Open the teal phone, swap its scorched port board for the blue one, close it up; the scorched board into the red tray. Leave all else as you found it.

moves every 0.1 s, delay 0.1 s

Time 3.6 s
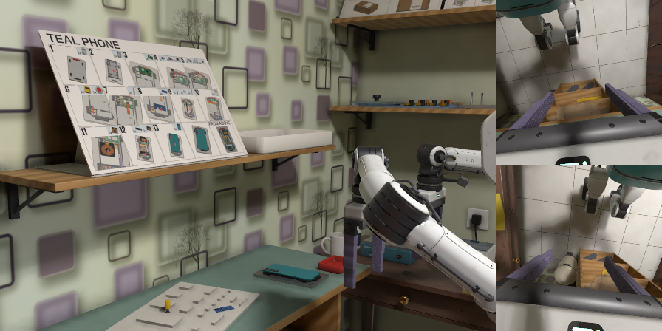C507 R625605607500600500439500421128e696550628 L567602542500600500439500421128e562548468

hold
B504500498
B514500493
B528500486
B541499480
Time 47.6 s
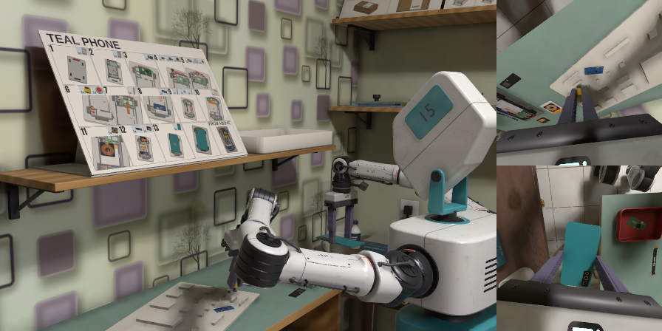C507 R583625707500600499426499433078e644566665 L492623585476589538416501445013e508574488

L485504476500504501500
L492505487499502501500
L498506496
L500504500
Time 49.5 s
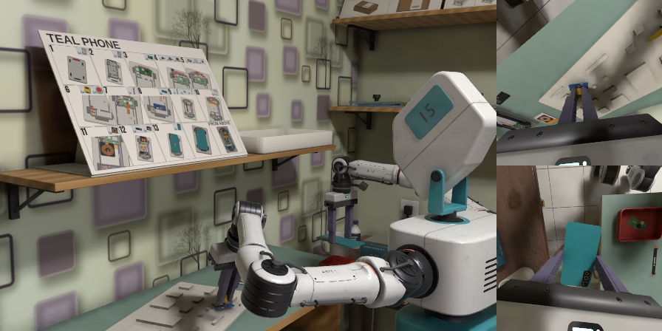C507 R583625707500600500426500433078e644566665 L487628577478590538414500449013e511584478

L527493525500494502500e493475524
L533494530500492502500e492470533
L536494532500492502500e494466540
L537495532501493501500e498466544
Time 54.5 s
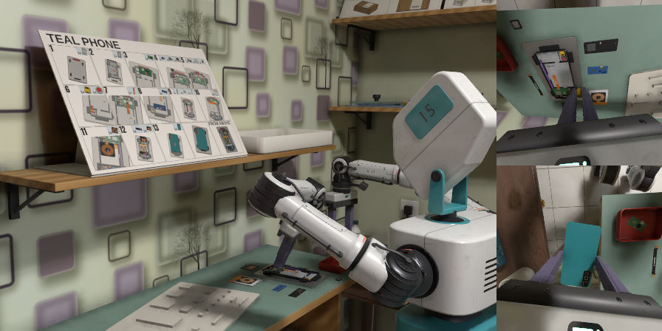C507 R583625707500600500426500433078e644566665 L525624635469590532450513415013e516554544

L503498539494500505500
L503501531495501504500
L502503522497501503500
L500505512499500502500
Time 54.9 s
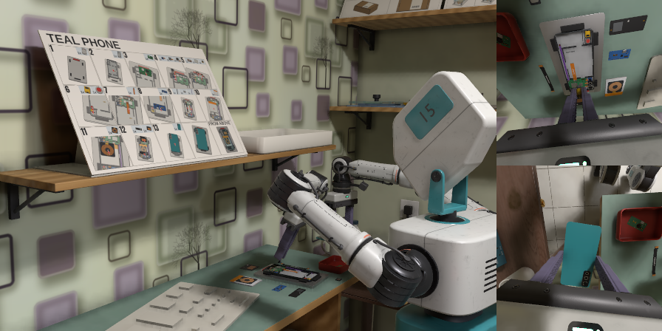C507 R583625707500600500426500433078e644566665 L526623650464590523449501414013e527556564

L499506504
hold
hold
L500500500
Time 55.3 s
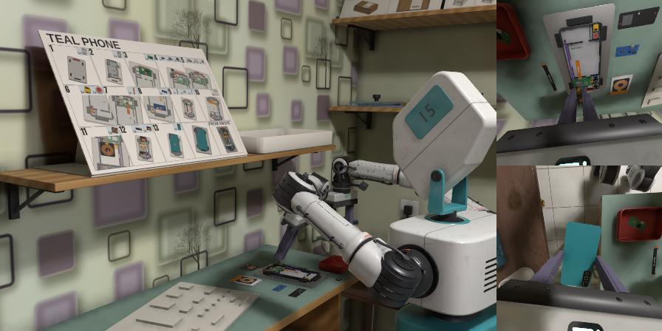C507 R583625707500600499426500433078e644566665 L526625654462590522449500414013e529558567

hold
hold
L500504500e501498499
L500509500501500501500
L501511500
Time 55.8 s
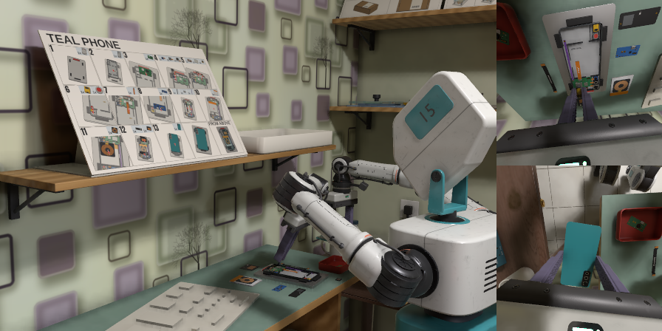C507 R583625707500600500426500433078e644566665 L526626654462590522449500414013e529557567

L501511499501500500500
L500508498507500496500
L499508497513500491500
L498508497515501488500
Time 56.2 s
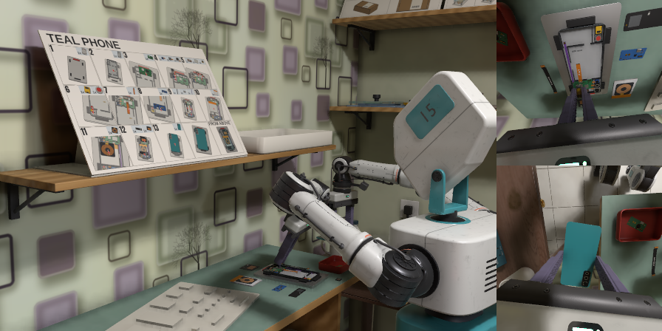C507 R583625707500600500426499433078e644566665 L526628653464588531449509415013e527557565

L498508497513500489500
L499508498507500493500
hold
hold
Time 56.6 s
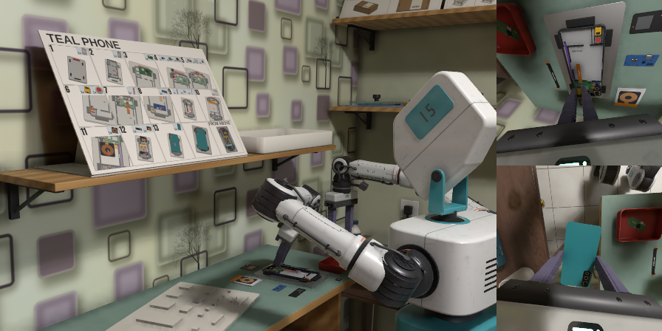C507 R583625707500600500426500433078e644566665 L526628652474585546450529418013e517559552

L500500500
L500493500498500500500
L504493501493500504500
L509495502487500508500
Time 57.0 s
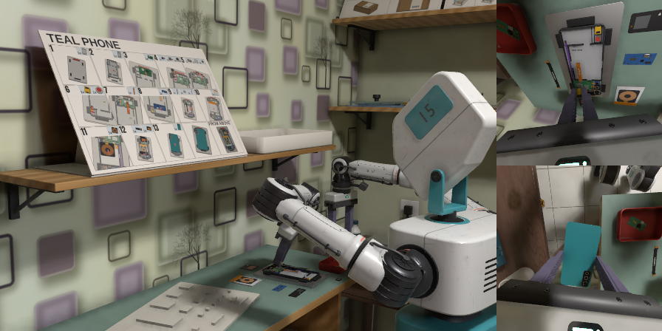C507 R583625707500600500426500433078e644566665 L526626652474586544450527417013e517559553

L511499503484500510500
L510500502485500510500
L506501501491500506500
L502502500
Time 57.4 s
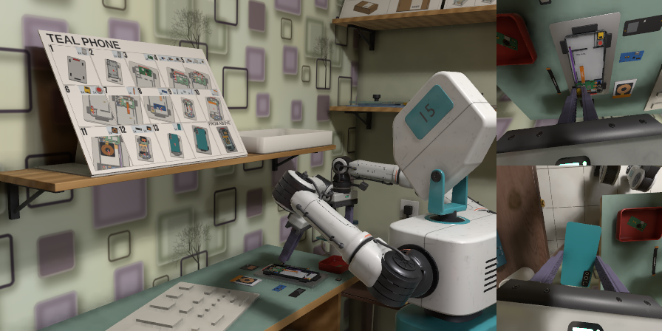C507 R583625707500600500426500433078e644566665 L530626654462589524448501414013e529556566

L500502500500500500500
hold
hold
hold
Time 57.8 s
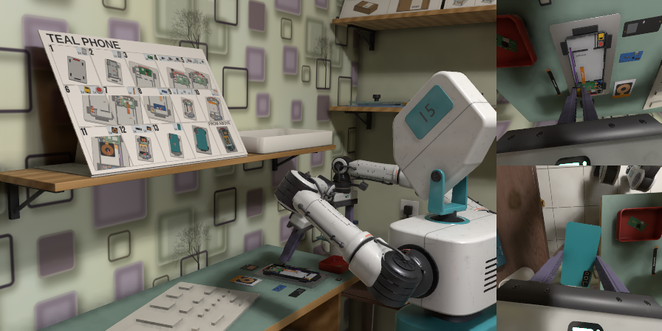C507 R583625707500600500426500433078e644566665 L530626654462589523448500414013e530557568

hold
L500502500
L500504499499500499500
L500505499
L500505500
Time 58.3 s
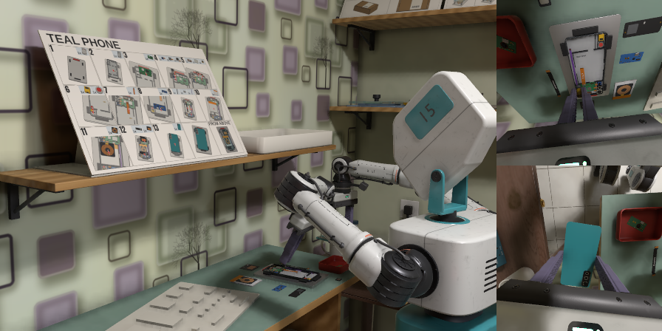C507 R583625707500600500426500433078e644566665 L530627653462590523448500414013e530557568

L500504500498500497500
L499504501496500494500
L499504501497500495500
hold
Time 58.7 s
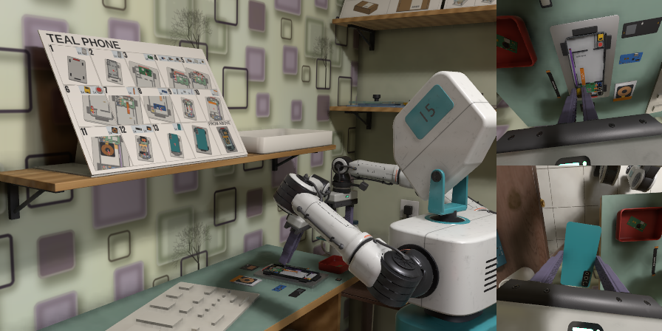C507 R583625707500600500426500433078e644566665 L530628653467593519449500414013e530559569

hold
hold
L500501500502500503500
L500500501503500506500
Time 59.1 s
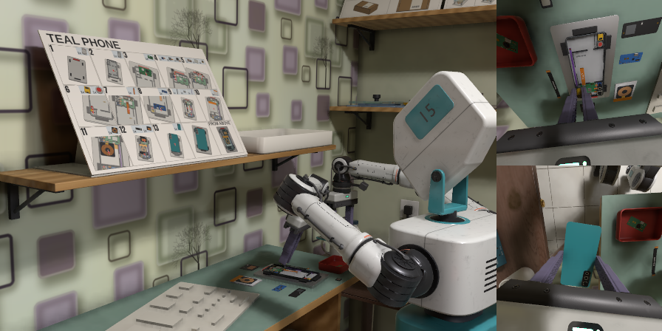C507 R583625707500600500426500433078e644566665 L530628653467592520449500414013e530559569

L500500501502500504500
L500500501501500501500
L500501500
L500503500
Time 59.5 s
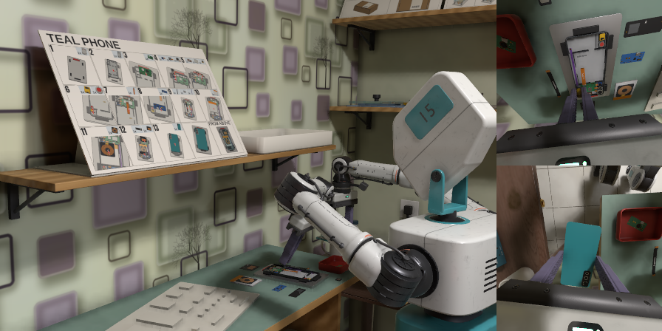C507 R583625707500600499426500433078e644566665 L530628654463590523449500414013e530558568

L499503500498500497500
L499503500495500494500
hold
hold
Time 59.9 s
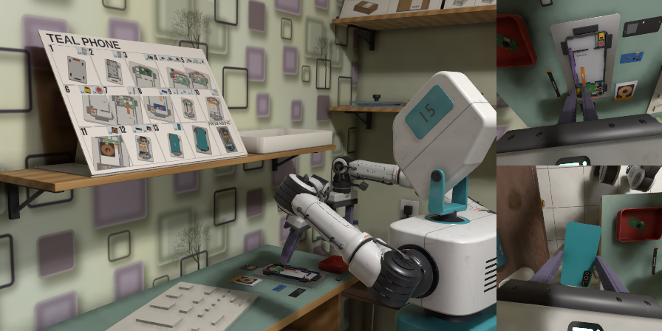C507 R583625707500600500426500433078e644566665 L530628654468593519449500414013e530559569

L500503500500500500500
hold
L500503500499500498500
L499503500496500494500
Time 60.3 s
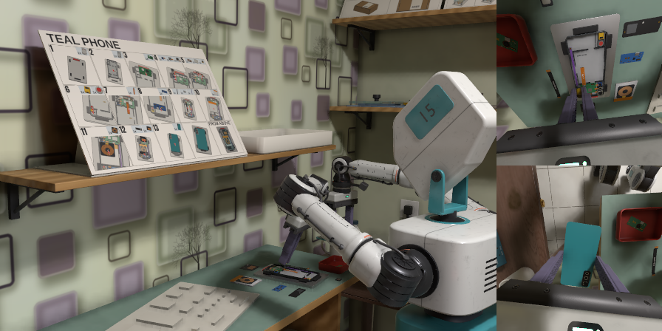C507 R583625707500600500426500433078e644566665 L530628654468593520449500414013e530559569

L498503501492500488500
L498502501491500486500
L498502501492500487500
L499502501495500492500
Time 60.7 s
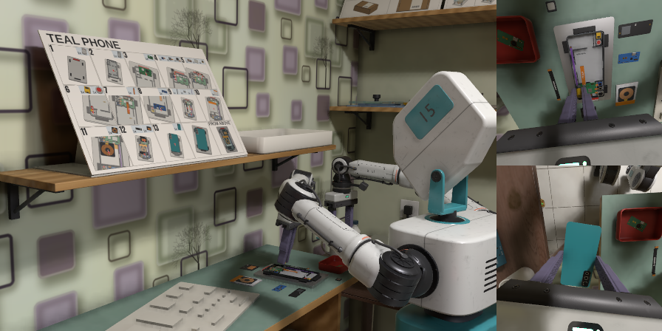C507 R583625707500600500426500433078e644566665 L529628654484598510449500414013e531564572

L500502500498500497500
L500502500
hold
hold
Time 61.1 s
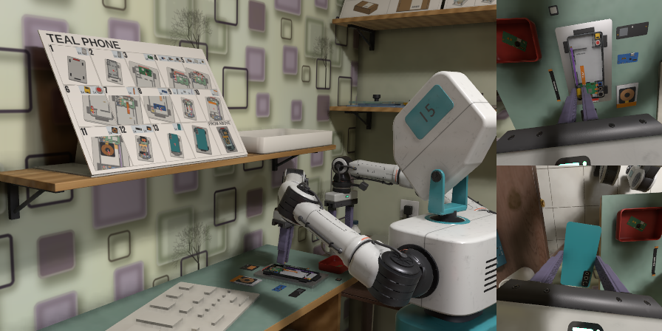C507 R583625707500600500426500433078e644566665 L529628654489599507449500414013e532567575

L500501500
L500500500
hold
L500499500
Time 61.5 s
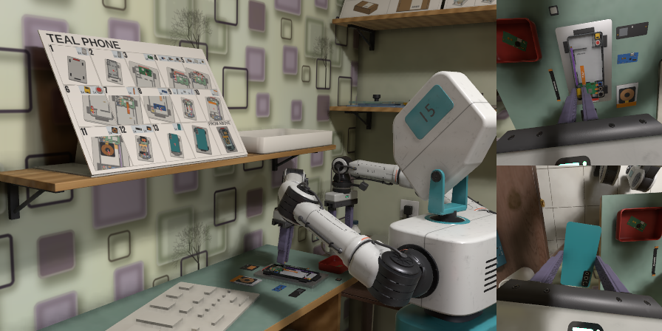C507 R583625707500600500426500433078e644566665 L529628654489599506449500414013e532566575

L500498500
L500497500
hold
hold
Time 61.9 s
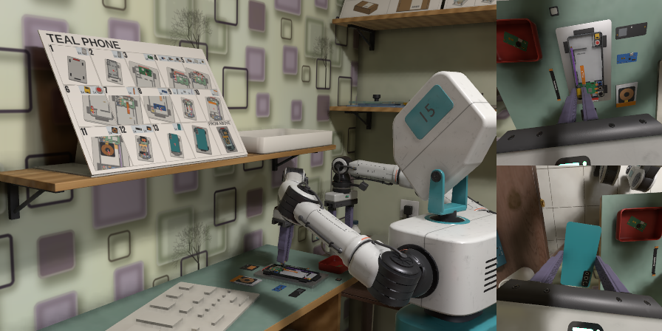C507 R583625707500600499426500433078e644566665 L529627654489599506449500414013e533566575

hold
L500498499502500504500
L500497499505500508500
L498497499507500511500e494483486
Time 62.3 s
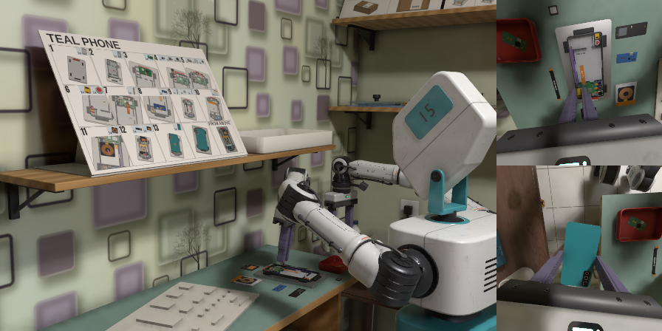C507 R583625707500600499426500433078e644566665 L529627654485599509449500414013e532565574

L494499499508500513500
L492500499508500513500
L493500498508500512500
L496502499505500508500
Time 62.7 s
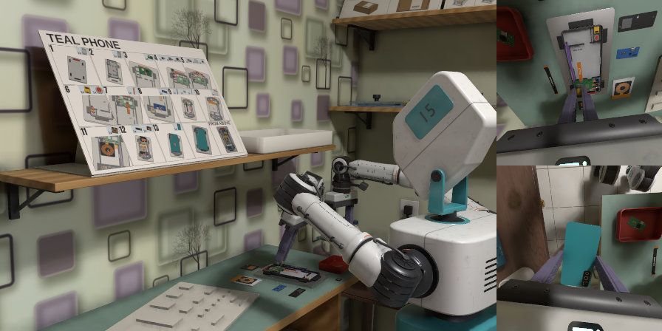C507 R583625707500600499426499433078e644566665 L526626654467592520449500414013e530559569

L499504500
L500505500
L501505500
L501506499
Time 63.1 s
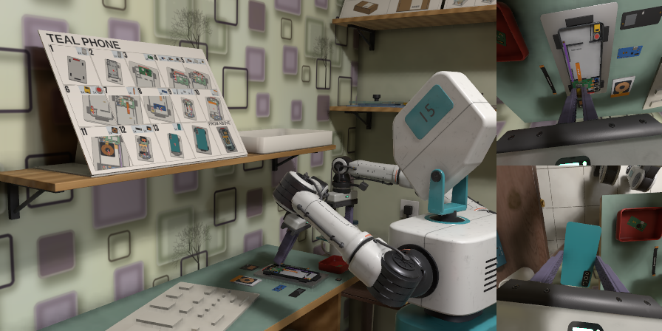C507 R583625707500600500426500433078e644566665 L526628654462590522449500414013e529557567

L501508499501500499500
L500508498506500495500
L500508498512500491500
L499508497515501488500
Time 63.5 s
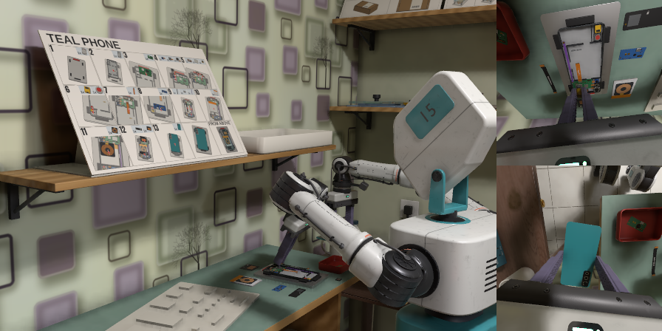C507 R583625707500600500426499433078e644566665 L526628653465589530449508414013e527557565

L499508497514501489500
L500508498507500492500
hold
hold
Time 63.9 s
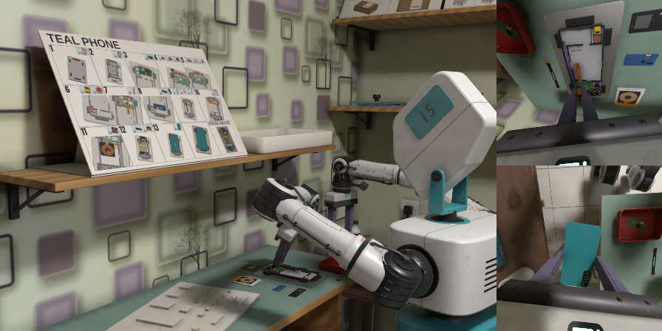C507 R583625707500600500426500433078e644566665 L525628652475586545451529418013e517559552

L501507499499500500500
hold
hold
L500500499
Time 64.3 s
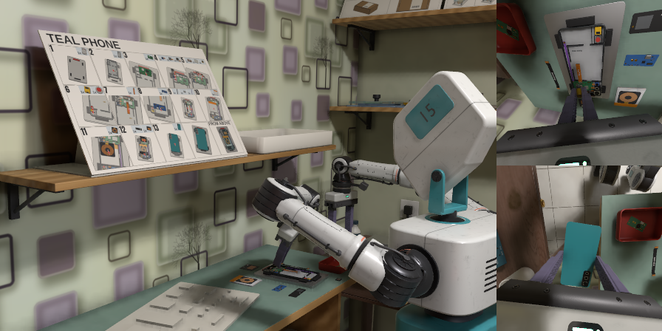C507 R583625707500600500426500433078e644566665 L525628652475585546451529418013e517559552

L499493499498500499500
L495492497495500502500
L491494493492500505500
L486497490488500507500
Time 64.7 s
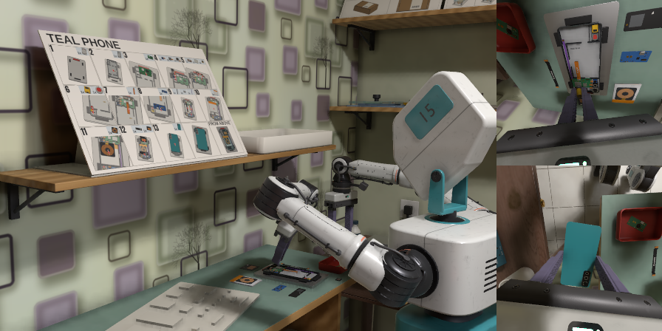C507 R583625707500600500426500433078e644566665 L524626651473587541450524417013e517558553

L484497488486500509500
L486496490488500508500
L490498493491500506500
L494502496
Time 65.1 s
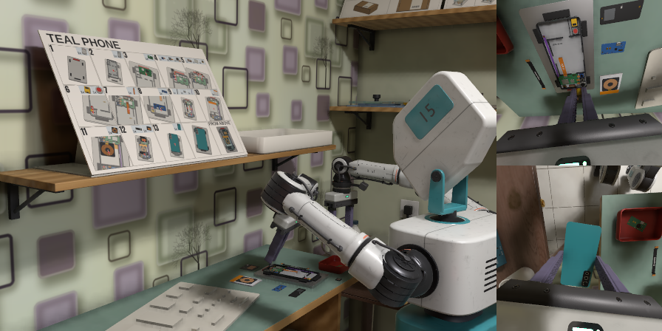C507 R583625707500600500426500433078e644566665 L518624647464590525448503414013e522556558

L498505498
L500504499
hold
hold
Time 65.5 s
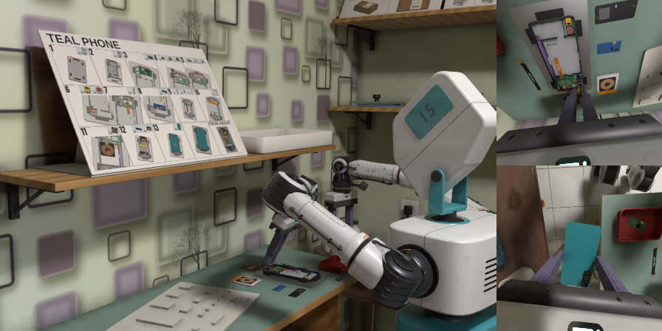C507 R583625707500600500426500433078e644566665 L517626646463590523448500414013e523556559

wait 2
L500501501
L500503501
L500506500e502499502
L500507499
L501505499
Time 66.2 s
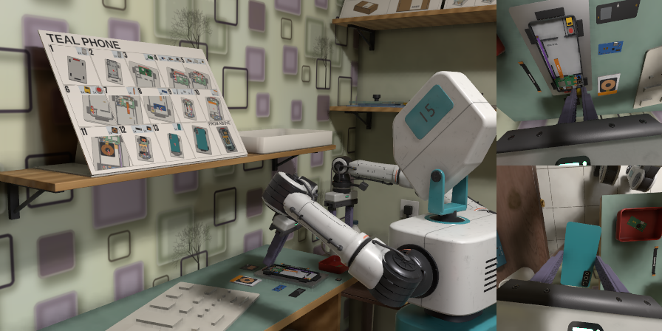C507 R583625707500600500426500433078e644566665 L517627646463590523448500414013e523556559

hold
L500500500
L500495500
L500494500
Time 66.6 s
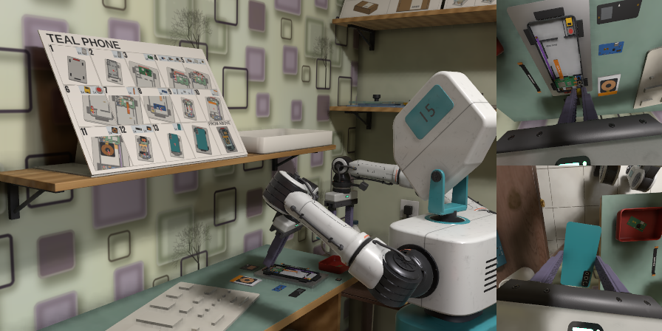C507 R583625707500600500426500433078e644566665 L517627646462590523448500414013e523556559

hold
hold
hold
hold
L506501495
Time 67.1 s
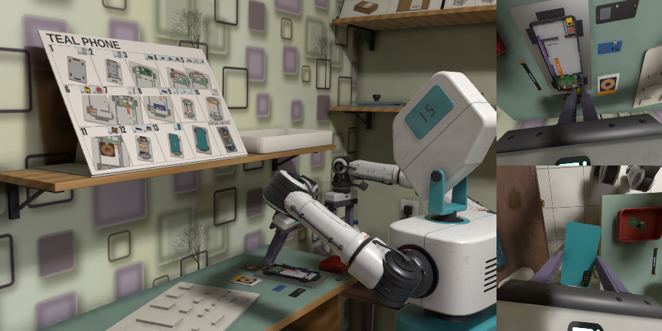C507 R583625707500600500426500433078e644566665 L517626646463590523448500414013e523555559

L511501491
L509501494499500500500
L504503498
L501506500
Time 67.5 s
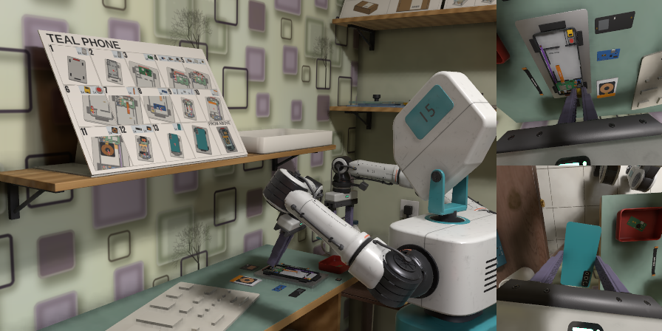C507 R583625707500600500426500433078e644566665 L521626644463590522448500414013e523554558

L500507500
L500505500
hold
L500500500
